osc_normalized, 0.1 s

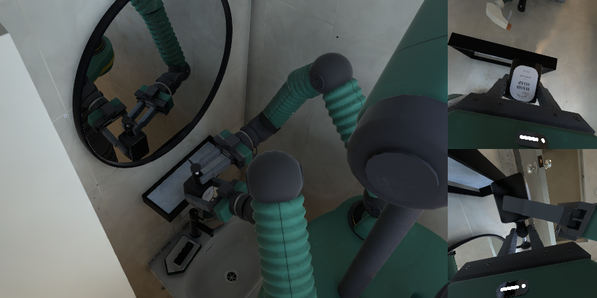R 493 -32 1343, 19 98 -10, -98 19 0, 28. L 493 -26 1277, 91 0 -42, 0 100 0, 65. Base. Camera 53 422 2218, 39 -50 -77, -78 -62 0

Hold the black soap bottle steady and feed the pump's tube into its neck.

[-0.002, -0.001, -0.005, 0.024, -0.010, -0.011, 0.99, 0.000, 0.000, 0.000, 0.000, 0.000, 0.000, -0.01, 0.000, 0.000, 0.000]
